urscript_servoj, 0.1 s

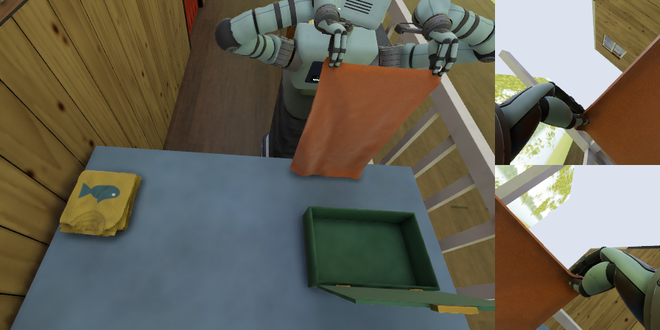R joints 126 73 -49 124 99 -118 110, 465 -132 1313, 71 -1 -71, 71 5 70, 0, tips 12 36 102, 20 48 105, 4 48 105. L joints 135 75 -60 124 98 -113 113, 465 141 1311, 71 -1 -71, -71 1 -71, 0, tips 13 -31 106, 17 -41 105, 2 -41 105. Torso joints 171. Base. Camera 1028 -351 1697, -53 2 -85, -4 100 5
servoj([2.2006, 1.2738, -0.8561, 2.1680, 1.7338, -2.0663, 1.9204]) # right
rq_move(255) # right
set_thumb([0.012, 0.036, 0.102]) # right
set_index([0.020, 0.048, 0.105]) # right
set_middle([0.004, 0.048, 0.105]) # right
servoj([2.3504, 1.3103, -1.0475, 2.1711, 1.7151, -1.9707, 1.9718]) # left
rq_move(255) # left
set_thumb([0.013, -0.031, 0.106]) # left
set_index([0.017, -0.041, 0.105]) # left
set_middle([0.002, -0.041, 0.105]) # left
set_torso([0.171])
set_base([0.000, 0.000, 0.0000])

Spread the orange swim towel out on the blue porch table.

servoj([2.1965, 1.2751, -0.8559, 2.1684, 1.7330, -2.0644, 1.9171]) # right
set_thumb([0.015, 0.050, 0.096]) # right
set_index([0.017, 0.036, 0.099]) # right
set_middle([0.004, 0.042, 0.102]) # right
servoj([2.3477, 1.3119, -1.0478, 2.1718, 1.7137, -1.9693, 1.9698]) # left
set_thumb([0.016, -0.058, 0.094]) # left
set_index([0.016, -0.025, 0.098]) # left
set_middle([0.004, -0.034, 0.102]) # left
set_base([-0.009, -0.037, -0.0019])
